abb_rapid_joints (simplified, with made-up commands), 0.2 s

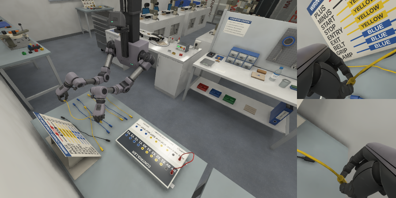R joints 48 -16 69 -35 -81 22, 698 -198 113, 5 -13 -99, 93 -36 9, 0, tips 12 37 124, 21 59 125, 5 45 63, -12 43 56, -28 40 51. L joints 46 -16 73 -36 -83 21, 681 207 114, 4 14 -99, -92 -38 -9, 1, tips 12 -36 124, 21 -57 125, 5 -45 63, -12 -43 56, -28 -40 51. Torso joints 338. Base. Camera 1038 799 936, -64 -35 -68, -53 85 6
T_ROB_R: MoveAbsJ [47.7,-16.0,69.1,-34.9,-80.9,21.7], v10, fine, tool0;
T_ROB_R: g_MoveTo 0.2;
T_ROB_R: Set_thumb [12.4,36.6,124.0];
T_ROB_R: Set_index [21.5,58.8,125.3];
T_ROB_R: Set_middle [5.0,44.7,63.3];
T_ROB_R: Set_ring [-11.8,42.9,56.1];
T_ROB_R: Set_little [-27.7,40.2,51.3];
T_ROB_L: MoveAbsJ [45.6,-16.1,73.4,-36.2,-83.2,20.7], v10, fine, tool0;
T_ROB_L: g_MoveTo 0.6;
T_ROB_L: Set_thumb [12.3,-35.5,123.9];
T_ROB_L: Set_index [21.3,-57.2,125.5];
T_ROB_L: Set_middle [5.0,-45.0,62.9];
T_ROB_L: Set_ring [-11.8,-43.1,55.8];
T_ROB_L: Set_little [-27.7,-39.8,51.2];
Set_torso [338.4];
Set_base [0.0,0.0,0.0];

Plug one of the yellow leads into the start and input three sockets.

T_ROB_R: MoveAbsJ [49.6,-14.9,73.3,-26.4,-85.5,23.7], v200, fine, tool0;
T_ROB_R: g_MoveTo 0.0;
T_ROB_R: Set_thumb [14.3,40.4,122.9];
T_ROB_R: Set_index [21.5,54.5,124.1];
T_ROB_R: Set_middle [5.0,44.8,64.8];
T_ROB_R: Set_ring [-11.7,42.7,57.5];
T_ROB_R: Set_little [-27.4,39.7,51.9];
T_ROB_L: MoveAbsJ [47.1,-15.1,78.9,-27.4,-89.0,22.6], v200, fine, tool0;
T_ROB_L: g_MoveTo 0.0;
T_ROB_L: Set_thumb [15.3,-43.5,121.9];
T_ROB_L: Set_index [20.3,-49.2,122.5];
T_ROB_L: Set_middle [5.0,-45.2,62.9];
T_ROB_L: Set_ring [-11.6,-42.3,56.3];
T_ROB_L: Set_little [-27.5,-39.9,51.0];
Set_base [0.0,0.1,0.0];
